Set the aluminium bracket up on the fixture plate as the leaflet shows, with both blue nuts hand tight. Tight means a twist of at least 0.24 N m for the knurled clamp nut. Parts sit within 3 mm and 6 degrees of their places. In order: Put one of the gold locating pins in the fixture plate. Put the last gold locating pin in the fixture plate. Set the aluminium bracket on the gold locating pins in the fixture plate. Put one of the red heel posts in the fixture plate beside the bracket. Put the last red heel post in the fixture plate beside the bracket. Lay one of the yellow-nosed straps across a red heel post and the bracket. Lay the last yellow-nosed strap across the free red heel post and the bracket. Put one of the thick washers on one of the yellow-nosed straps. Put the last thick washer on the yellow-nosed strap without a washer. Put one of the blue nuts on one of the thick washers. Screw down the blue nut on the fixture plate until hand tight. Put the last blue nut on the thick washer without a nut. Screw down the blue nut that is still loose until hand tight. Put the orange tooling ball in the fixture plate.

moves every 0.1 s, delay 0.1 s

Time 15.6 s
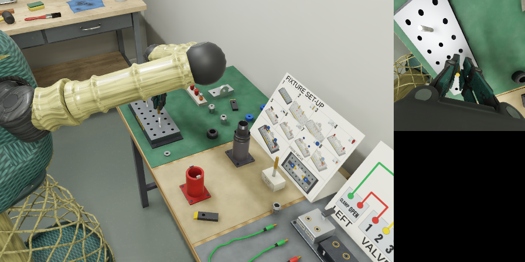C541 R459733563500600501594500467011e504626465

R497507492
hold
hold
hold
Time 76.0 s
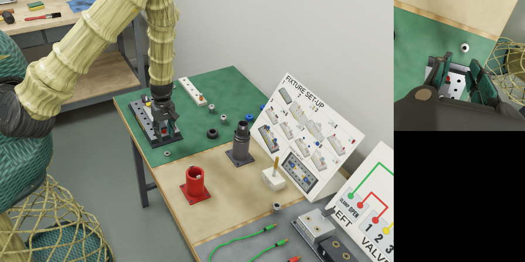C541 R468740518500600500410500457040e471570476

R503513484e499504513
R502506491e499501509
hold
hold
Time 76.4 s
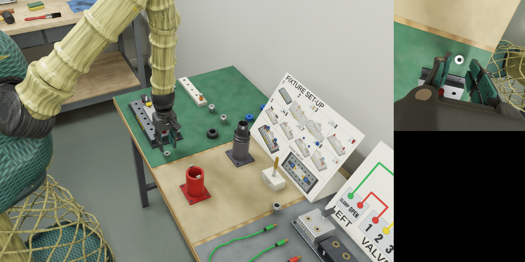C541 R469743513500600500410500457040e471571479

hold
R500507500
R500515500
R500519501
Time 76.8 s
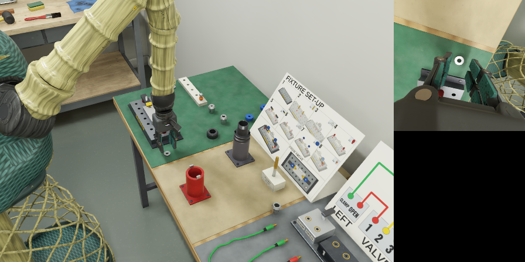C541 R469746513500600500410500457040e470572485

R500518501
R500516500e491510537
R499512500e492509530
R499506500e496505516
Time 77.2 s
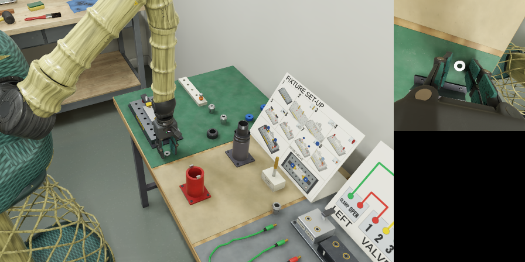C541 R469754513500600500410500457040e468577499

Re498501506
R500500500
R500500500500500500460
hold
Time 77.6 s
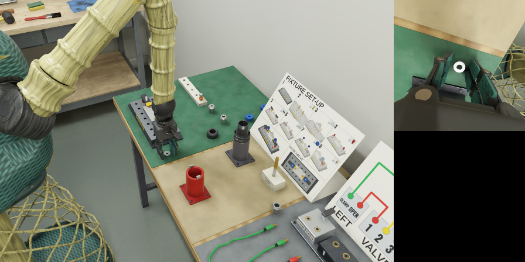C541 R469754513500600500410500457040e467577501

hold
hold
hold
hold
hold
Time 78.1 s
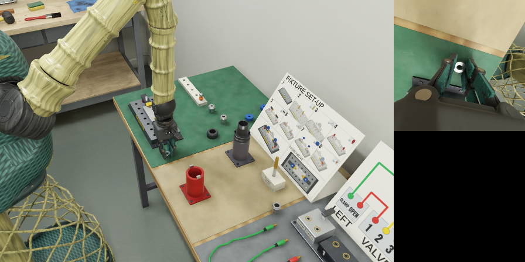C541 R469754513500600500410500457021e467577501

hold
R500489501
R499477502
R496467507500498500500
R495462516500496500500
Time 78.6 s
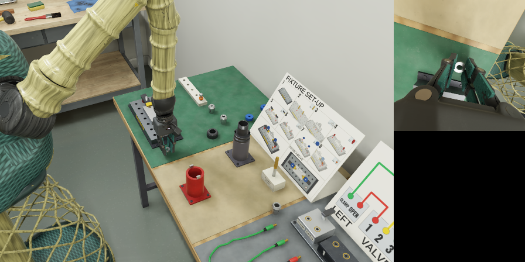C541 R469746515500600500410500456021e470572484

R493463528500493500500e502489456
R490468536500491501500e501494475
R489475541500491501500e501499493
R489481544500491500500e501503505
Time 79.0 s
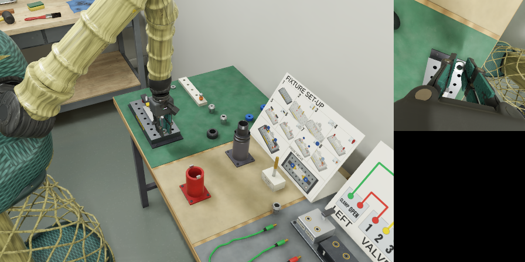C541 R465731529500600500416500446021e470568472

R489490545500491500500e502507516
R489497543501492501500e502509522
R491504531501494501500e503509522
R495508518501496500500e502508518
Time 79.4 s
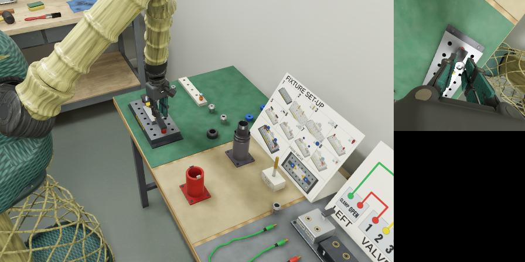C541 R461729546500600499423499436021e471572481

R498506507
R499502502
hold
R500500500
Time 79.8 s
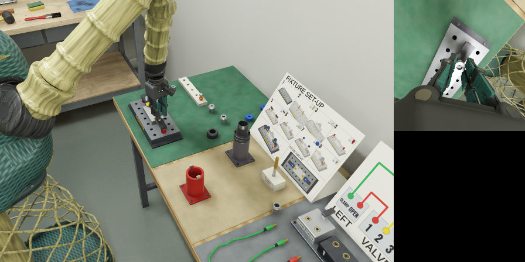C541 R460731548500600500424500435021e471573484

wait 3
R500500500
hold
hold
R500502499
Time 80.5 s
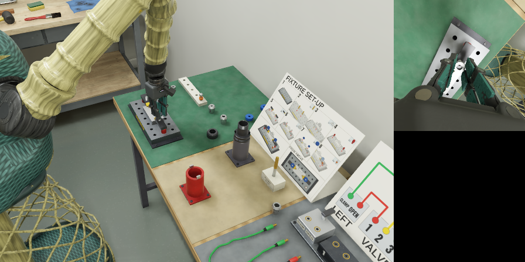C541 R460731548500600500424500435021e471573484

R500504499
R500507500
R500508500
R500505500
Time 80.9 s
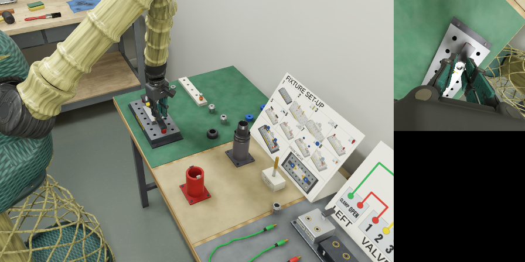C541 R460733548500600500424500435021e472574486

hold
hold
R499505500
R499510500
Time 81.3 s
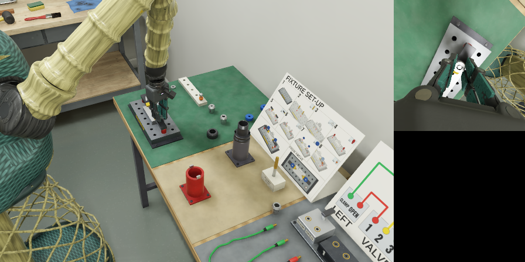C541 R460734548500600500424500435021e472574486

R500509500
R500504500500500500515
R499501500500500500513
hold
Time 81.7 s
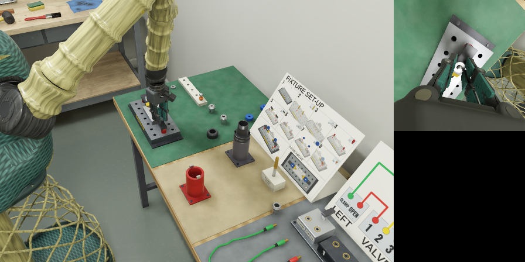C541 R460737548500600500424500435025e472576489

hold
hold
R500500500
hold
hold
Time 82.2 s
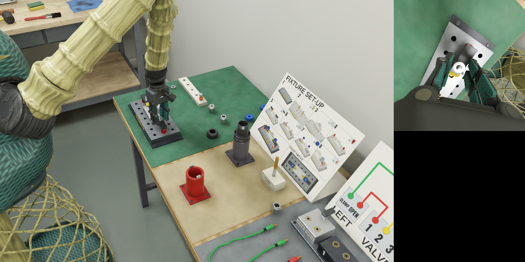C541 R460738548500600500424500435034e472576489

R500488502
R501476507500499500506
R502474522500491500500e503498487
R504479539500483500500e508509499
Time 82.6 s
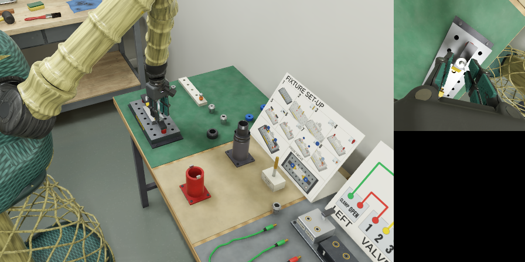C541 R461730552500600500428500431040e473575484

R506486551500479500500e511517510
R506492554500477500500e512523518
R506498554500476500500e511526524
R505502554500476500500e510529528
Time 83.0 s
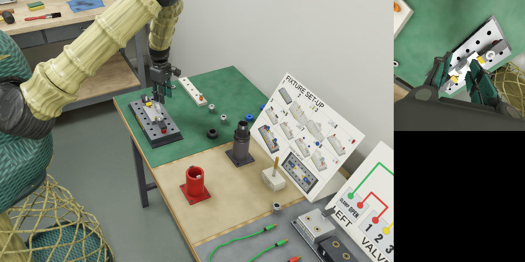C541 R464725575500600499455499411040e477584491

R505508554501477501500e508531531
R506514553501477501500
R506518552501476500500
R505519551501476500500
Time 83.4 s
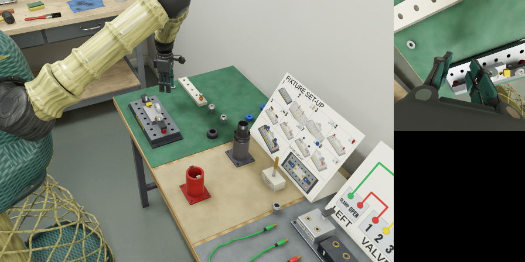C541 R466730598499600499489499401040e481599505

R505520551501476500500e500537535
R505521551502477500500e496535535
R505520551502477500500
R505519547501478499500
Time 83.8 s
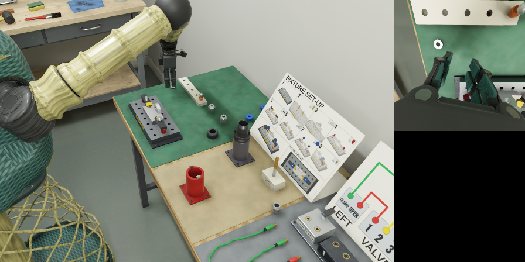C541 R469739620499600499524499403040e480616521

R504516538501482499500
R502511526501488499500
R501505513501494499500
hold
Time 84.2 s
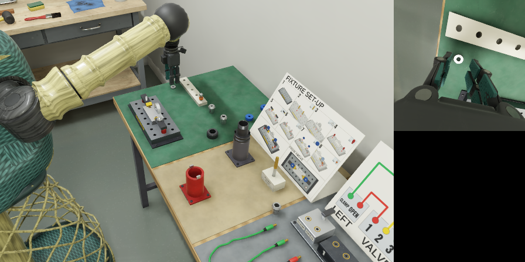C541 R470744632500600499543499410040e477626529

hold
R500500500501500500500
R500500501
R500502500
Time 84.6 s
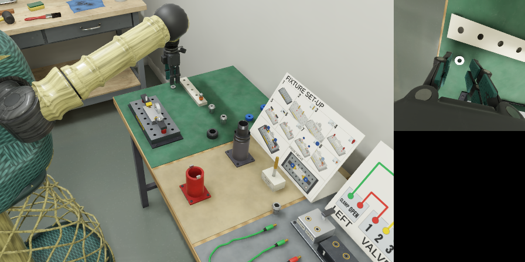C541 R470744632500600500543500410040e477626529

R500510500
R500520499
R500523499
R499521499
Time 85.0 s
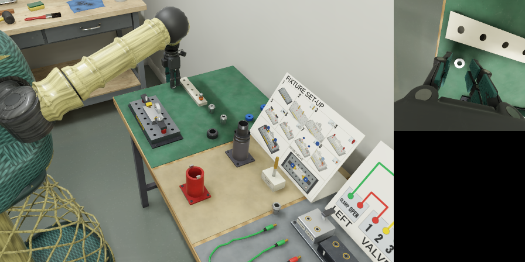C541 R470751632500600500543500410040e478630530

R499511500
R499503500
hold
R500500500500500500460
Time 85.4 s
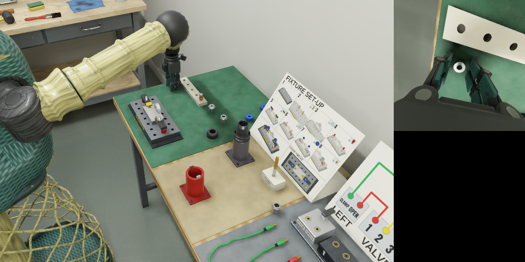C541 R470754632500600500543500410040e478632531

R500500500
hold
hold
hold
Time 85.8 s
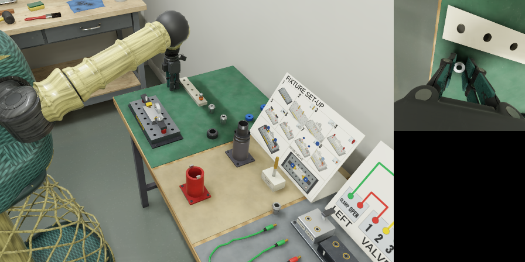C541 R470754632500600500543500410023e478632531

hold
R499488500e499491498
R498476497500499500500e499481494
R494468489500496500500
R488469479500491500500
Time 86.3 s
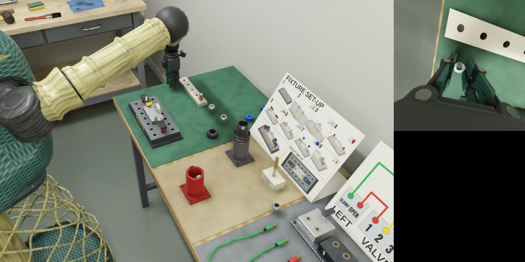C541 R469745630500600500545500411023e478625528

R484476471500487500500
R481484466499484501500
R479489463499482501500e509481476
R479489463499482500500
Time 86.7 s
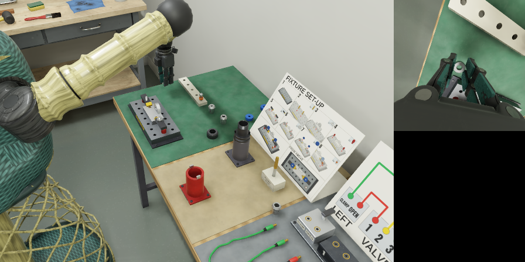C541 R461737616500600501565500424023e482615517

R479489463499482500500
R479490463499482501500
R479490463500482501500
R480490464499482501500
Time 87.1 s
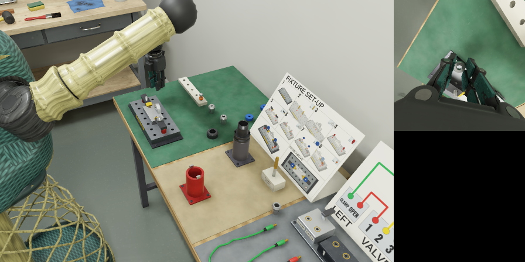C541 R452733600500600501583500444023e485608506

R479489464499482500500e504486478
R481491467499484500500e502487481
R486497475499489500500
R492504485499493501500
